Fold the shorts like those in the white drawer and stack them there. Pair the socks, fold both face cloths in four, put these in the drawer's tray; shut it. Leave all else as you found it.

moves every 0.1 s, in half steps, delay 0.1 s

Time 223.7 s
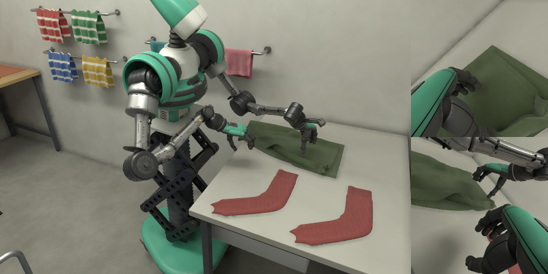C529 R535664527524597502597476506045t515517625i521576626m504577625r488577622l472579609e445639460 L604669532511599496435504424068t515494625i521411625m504410625r488410622l473409609e540642586

L477486476497502494500t500495500i500506500m500510500r500511500
L487494486t500496500i500505500m500505500r500505500l500504500
Lm500501500r500503500
Lt501482498i500510499m500503499
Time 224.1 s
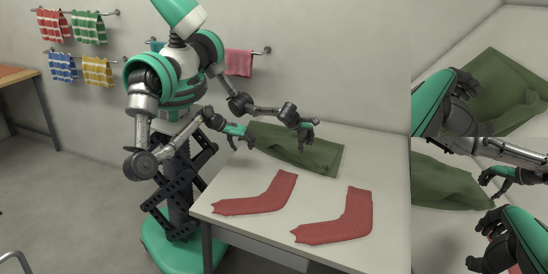C529 R535664527524597502597476506045t515517625i521576626m504577625r488577622l472579609e445639460 L601667528514599495434505425053t515487625i521419625m504419625r488419622l473417609e538643584

Lt500499500i500501500m500501500
Rt500499500i500501500m500501500r500501500l500501500 L500498502m500501500
R508498501498494500500 L504494513502504502500
R516496501498488502500t500498500i500502500m500502500r500502500l500502500 L511490526502508502500
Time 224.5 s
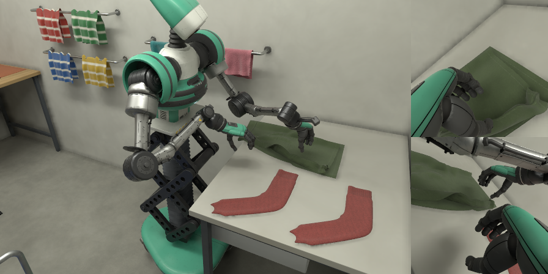C529 R535664527524597502597476507045t515517625i521577626m504577625r488578622l472579609e445639460 L601667529513599495434505425048t515484624i521421625m504420625r488420622l473418609e538643584

R527492505499482506500i500502500 L519488539505510503500
R534492508497476509500t500498500i500502500m500502500r500502500l500502500 L525484548505512505500e522498543
R540494509497474509500t500498500i500503500m500502500r500502500l500502500 L526484552507514507500
R541496511499474508500t500498500r500502500 L524484555507516507500
